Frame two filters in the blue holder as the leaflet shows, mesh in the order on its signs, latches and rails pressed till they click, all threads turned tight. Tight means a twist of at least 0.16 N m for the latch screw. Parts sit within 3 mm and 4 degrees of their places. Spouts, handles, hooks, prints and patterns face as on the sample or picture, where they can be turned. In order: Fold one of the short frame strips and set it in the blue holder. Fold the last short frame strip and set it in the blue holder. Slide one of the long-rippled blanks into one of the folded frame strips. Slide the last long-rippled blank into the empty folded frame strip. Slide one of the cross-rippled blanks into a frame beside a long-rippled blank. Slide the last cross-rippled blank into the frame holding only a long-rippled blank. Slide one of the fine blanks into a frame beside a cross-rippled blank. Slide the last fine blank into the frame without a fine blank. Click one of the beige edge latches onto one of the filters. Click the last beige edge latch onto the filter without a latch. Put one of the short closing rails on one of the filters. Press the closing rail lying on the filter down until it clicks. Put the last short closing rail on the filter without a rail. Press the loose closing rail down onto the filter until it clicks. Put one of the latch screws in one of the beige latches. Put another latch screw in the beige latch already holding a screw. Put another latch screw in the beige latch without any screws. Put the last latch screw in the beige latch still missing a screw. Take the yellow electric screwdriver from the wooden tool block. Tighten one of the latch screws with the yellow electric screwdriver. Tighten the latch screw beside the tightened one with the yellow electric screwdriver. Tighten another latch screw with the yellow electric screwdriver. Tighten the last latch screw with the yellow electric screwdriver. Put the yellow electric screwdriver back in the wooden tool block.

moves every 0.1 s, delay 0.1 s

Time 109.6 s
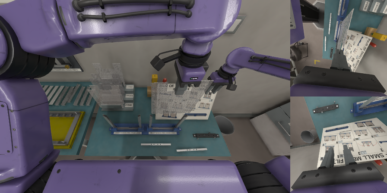C555 R594610336500600500400500500032e620534260 L531569303506600500500500600001e445518287 E500555

L500515500
L497510500
L495506500
L494506500
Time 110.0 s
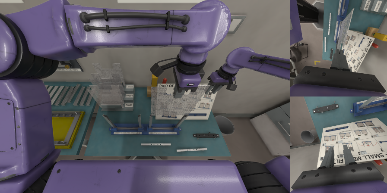C555 R594610336500600500400500500032e620534259 L531574303506600500501500600001e445520289 E500555

L496509500
L500513500500500502500
L505517500500500503500
L508519500500500504500
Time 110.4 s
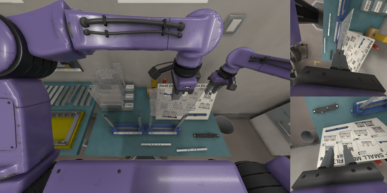C555 R594610336500600500400500500032e620534259 L530577303505600500501500600001e444520290 E500555

L509519501500500504500
L506513500500500503500
hold
L500502500
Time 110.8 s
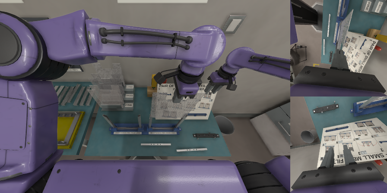C555 R594610336500600500400500500032e620534259 L532582303500600500501500600001e449522290 E500555

hold
hold
hold
L500521500e500510509
L500543500e501517514
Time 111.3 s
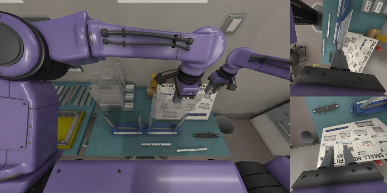C555 R594610336500600500400500500032e620534259 L532583304500600500501500600001e449522290 E500555

L500561500e504523518
L500566501e506524517
L500566500e507525516
L500566499e509526515
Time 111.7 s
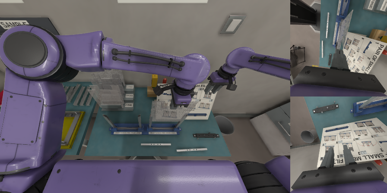C555 R594610336500600500400500500032e620534259 L532602304500600500501500600001e451531296 E500555

L500564499e510526513
L499561499e510526512
L499548500
L499534500
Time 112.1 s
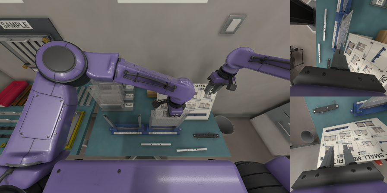C555 R594610336500600500400500500032e620534259 L532624304500600500501500600001e454539301 E500555

L500523500
L500518500
L500512500
hold
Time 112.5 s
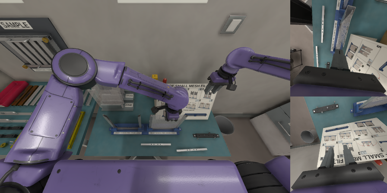C555 R594610336500600500400500500032e620534260 L532631304500600500501500600001e456542302 E500555

hold
hold
L500503500
L500499499
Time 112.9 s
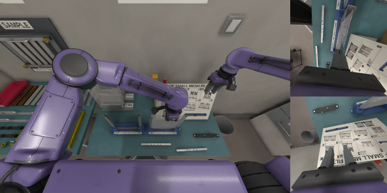C555 R594610337500600500400500500032e621534260 L533631304501600500501500600001e456542302 E500555

L499495499
L499491499
R500499500 L499491498
L500495498
